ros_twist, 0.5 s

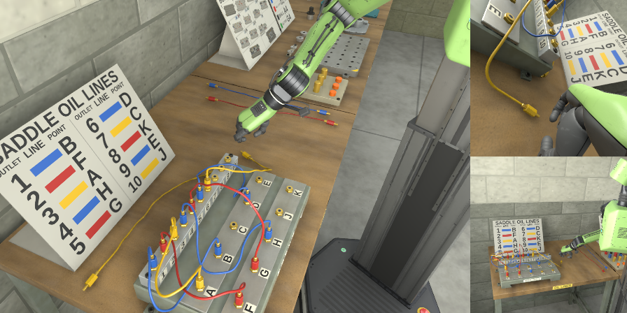R 298 -426 39, -11 -31 -95, 98 -21 -4, 15, tips 17 26 106, 17 67 108, 7 44 74, -10 40 66. Base. Camera 903 180 706, -51 -56 -65, -75 66 3

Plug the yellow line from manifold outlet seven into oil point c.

twist: {linear: {x: 0.060, y: 0.019, z: 0.004}, angular: {x: -0.12, y: -0.09, z: 0.44}}
gripper: {position: 0.015}
thumb: {thumb_x: 0.000, thumb_y: 0.000, thumb_z: 0.000}
index: {index_x: 0.000, index_y: 0.000, index_z: 0.000}
middle: {middle_x: 0.000, middle_y: 0.000, middle_z: 0.000}
ring: {ring_x: 0.000, ring_y: 0.000, ring_z: 0.000}
cmd_vel: {linear: {x: 0.000, y: 0.000}, angular: {z: 0.000}}
